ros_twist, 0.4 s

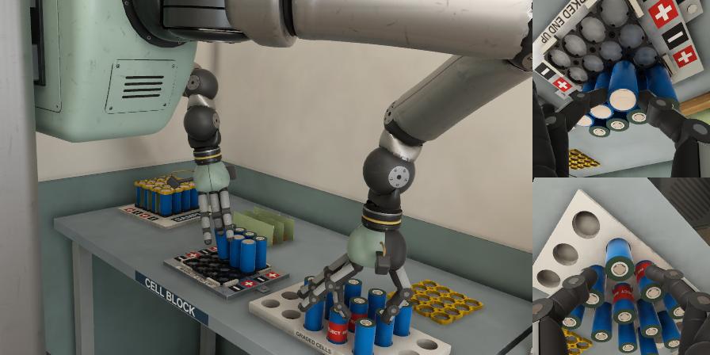R 350 -315 93, -3 3 -100, -64 76 5, 47, tips 0 -33 145, 23 102 129, 0 31 146, -23 103 129. L 444 122 98, 11 -18 -98, 71 70 -4, 27, tips 0 25 144, 23 -88 141, 0 -20 146, -23 -78 145. Base. Camera -371 -715 511, 73 64 -25, 67 -74 5

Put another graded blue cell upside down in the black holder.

right_twist: {linear: {x: 0.002, y: 0.003, z: 0.000}, angular: {x: 0.00, y: 0.00, z: 0.00}}
right_gripper: {position: 0.047}
right_thumb: {thumb_x: 0.000, thumb_y: 0.000, thumb_z: 0.000}
right_index: {index_x: 0.000, index_y: 0.000, index_z: 0.000}
right_middle: {middle_x: 0.000, middle_y: 0.000, middle_z: 0.000}
right_ring: {ring_x: 0.000, ring_y: 0.000, ring_z: 0.000}
left_twist: {linear: {x: 0.001, y: 0.001, z: 0.002}, angular: {x: 0.00, y: 0.00, z: 0.00}}
left_gripper: {position: 0.012}
left_thumb: {thumb_x: 0.000, thumb_y: 0.000, thumb_z: 0.000}
left_index: {index_x: 0.000, index_y: 0.000, index_z: 0.000}
left_middle: {middle_x: 0.000, middle_y: 0.000, middle_z: 0.000}
left_ring: {ring_x: 0.000, ring_y: 0.000, ring_z: 0.000}
cmd_vel: {linear: {x: 0.000, y: 0.000}, angular: {z: 0.000}}
